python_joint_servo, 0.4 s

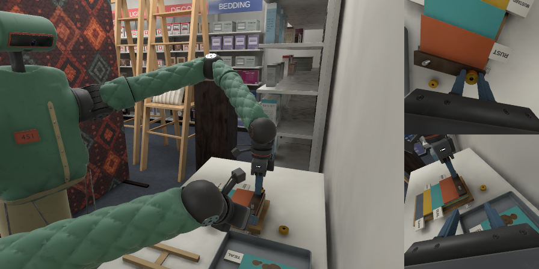R joints 77 20 -80 87 -73 47 -38, 830 211 129, -3 81 -59, 100 3 -1, 57. L joints -59 122 43 103 -78 68 -123, 755 445 79, 0 -1 -100, -36 93 -1, 27. Torso joints 640. Camera 1125 -296 530, -61 73 -30, 77 64 -1
right.servo_j([1.347, 0.354, -1.401, 1.510, -1.269, 0.827, -0.661])
right.gripper.move(0.057)
left.servo_j([-1.025, 2.125, 0.757, 1.803, -1.361, 1.181, -2.142])
left.gripper.move(0.027)
torso.move(0.640)

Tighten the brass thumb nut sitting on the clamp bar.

right.servo_j([1.347, 0.353, -1.401, 1.509, -1.268, 0.827, -0.662])
left.servo_j([-0.972, 2.155, 0.674, 1.804, -1.331, 1.134, -2.424])
left.gripper.move(0.041)
